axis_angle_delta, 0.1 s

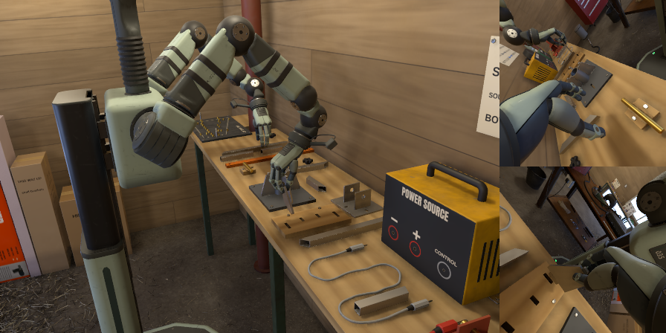R 382 -198 122, 0 0 -100, -99 -10 0, 0, tips 14 38 103, 18 53 106, 3 50 104, -8 34 56. L 465 198 126, 0 0 -100, 7 100 0, 66, tips 13 0 105, 20 -79 105, 5 -79 106, -8 -34 55. Base. Camera -7 -1084 572, 29 88 -37, 94 -33 -6

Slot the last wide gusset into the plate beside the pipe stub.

right position: 0.1 0.8 5.0; rotation: -0.01 0.10 -1.00 5.5; gripper: 0.0; thumb: 0.0 1.4 -0.7; index: 0.0 -0.7 -0.2; middle: 0.1 -0.5 -0.3; ring: 0.0 0.0 0.0
left position: -0.1 0.0 0.0; gripper: 6.6; thumb: 0.0 0.1 0.0; index: 0.0 0.0 0.0; middle: 0.0 0.0 0.0; ring: 0.0 0.0 -0.1
base: 0.0 0.0 0.0
